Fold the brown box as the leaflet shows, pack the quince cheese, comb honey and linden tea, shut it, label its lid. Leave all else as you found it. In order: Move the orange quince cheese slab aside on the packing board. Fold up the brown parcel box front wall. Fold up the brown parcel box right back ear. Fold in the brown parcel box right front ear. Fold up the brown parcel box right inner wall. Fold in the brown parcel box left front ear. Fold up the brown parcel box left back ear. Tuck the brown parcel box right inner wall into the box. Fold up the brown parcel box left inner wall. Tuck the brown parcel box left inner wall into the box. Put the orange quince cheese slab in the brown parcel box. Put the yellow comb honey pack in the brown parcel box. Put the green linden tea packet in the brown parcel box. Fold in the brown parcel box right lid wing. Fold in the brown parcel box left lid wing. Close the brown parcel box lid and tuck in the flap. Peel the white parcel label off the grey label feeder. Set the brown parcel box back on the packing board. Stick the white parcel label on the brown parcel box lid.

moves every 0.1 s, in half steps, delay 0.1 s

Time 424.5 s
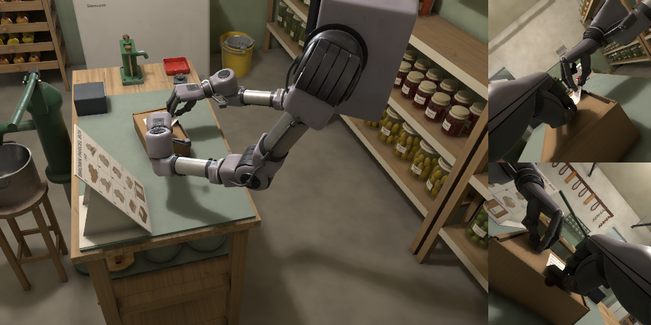C541 R451701547442580489428442462000t515537623i520547624m505546624r488542557l473539552e570669540 L450705525491585553514553417000t515454622i521447626m505450625r489449622l471448610e522665441

L503516500t502484492i499518493m500509497r500504500l501504500
L503516500t502489495i499514495m500507498
Lt501494498i499512496m500505499
Lt501499500i499508497m500503499
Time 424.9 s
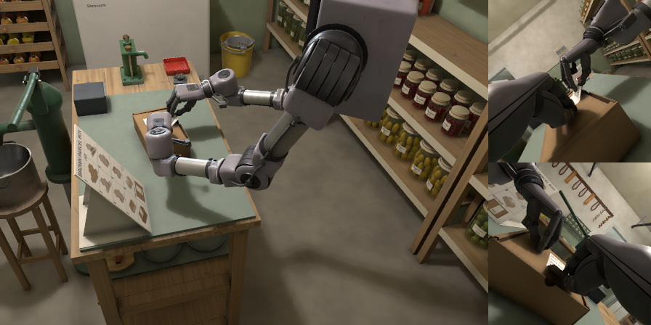C541 R451701547442580489428442462000t515537623i520547624m505546624r488543556l472540551e570669540 L450705525491584553514554417000t515454622i521447626m505451625r489452622l472451610e522665441

Lt501500500
R500496500 Lt501499500i499509497m500503499
R499488499 L504520499
R497478497 L504522499
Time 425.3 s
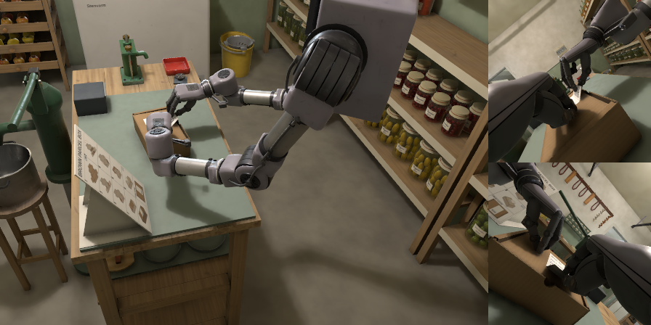C541 R451701547442581489428442462000t515537623i520547624m505546624r488543556l472540551e570669540 L450705525491584553514554417000t515454622i521447627m505451625r489453622l472452610e522665441

R496476499
R494478497
R493478496
R489480494
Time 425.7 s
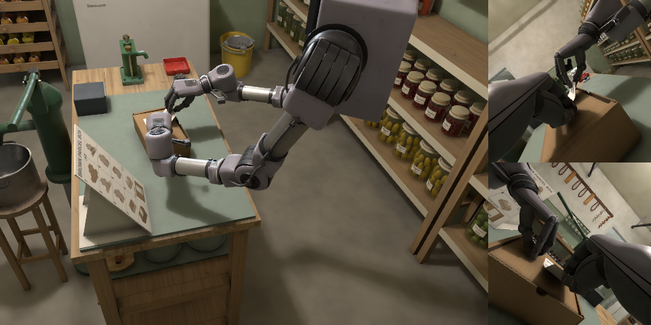C541 R450696546442581489428443462000t515537623i520547624m505546624r488543556l472540551e570669540 L450705525491584553514554417000t515454622i521447626m505451625r489453622l472452610e522665441

R489482494
R492484494
hold
hold
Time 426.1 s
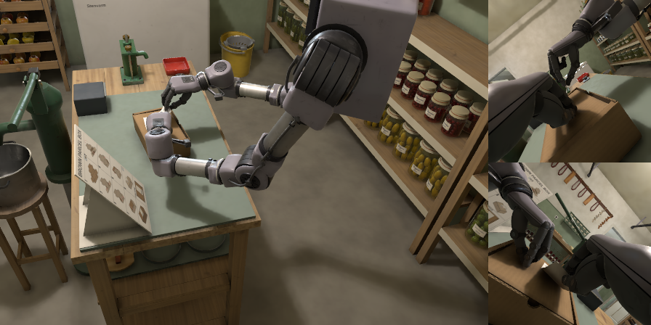C541 R448693545442581489427443462000t515537623i520548624m505545624r488543556l472540551e568668541 L450705525491584553514554417000t515454622i521447626m505451625r489453622l472452610e522665441

hold
hold
hold
R503502500
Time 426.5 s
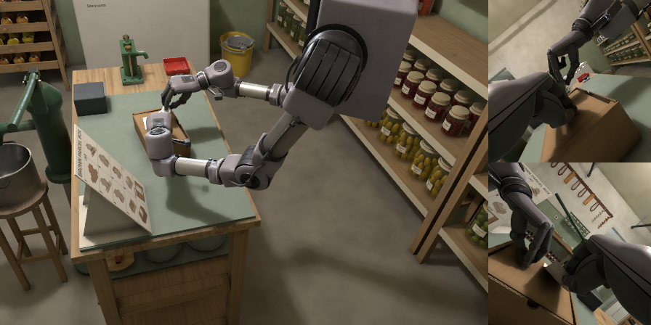C541 R448693545442581489428443462000t515537623i520548624m505545624r488543556l472540551e568668540 L450705525491584553514554417000t515454622i521447626m505451625r489453622l472452610e522665441

hold
hold
hold
R503502497500496506500
